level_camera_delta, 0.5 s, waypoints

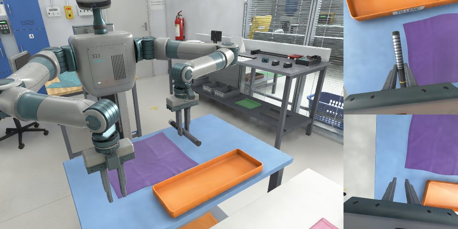R -188 500 521, 0 100 0, 87 0 49, 30. L 27 498 875, 0 100 0, -87 0 -50, 24. Base. Camera 562, -2 43 90, 100 5 0

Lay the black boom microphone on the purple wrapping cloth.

R499500500 L309506382499501500476 B500500500
